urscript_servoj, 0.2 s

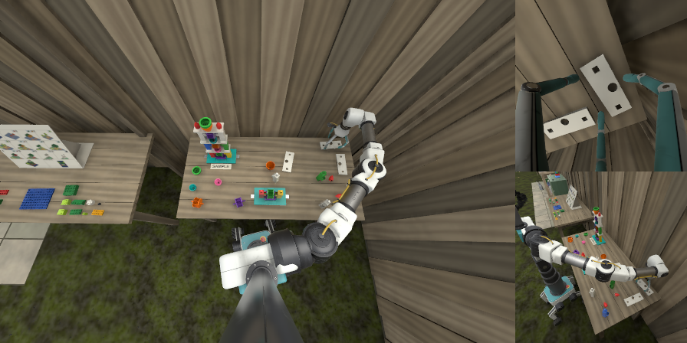R joints 76 62 -79 37 -91 79 -137, 582 -651 41, 0 0 -100, 36 -93 0, 99, tips 0 -55 199, 48 28 200, -48 28 199. Torso joints 281. Base. Camera 114 -25 1080, 35 -8 -93, -23 -97 -1
servoj([1.3321, 1.0760, -1.3875, 0.6435, -1.5803, 1.3733, -2.3825])
rq_move(111)
set_thumb([0.000, -0.055, 0.199])
set_index([0.048, 0.028, 0.200])
set_middle([-0.048, 0.028, 0.199])
set_torso([0.281])
set_base([0.000, 0.000, 0.0000])

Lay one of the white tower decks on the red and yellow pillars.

servoj([1.3285, 1.0762, -1.3828, 0.6051, -1.5749, 1.3688, -2.4225])
rq_move(110)
set_thumb([0.000, -0.056, 0.199])
set_index([0.049, 0.028, 0.200])
set_middle([-0.049, 0.028, 0.199])
set_base([0.000, 0.000, 0.0001])
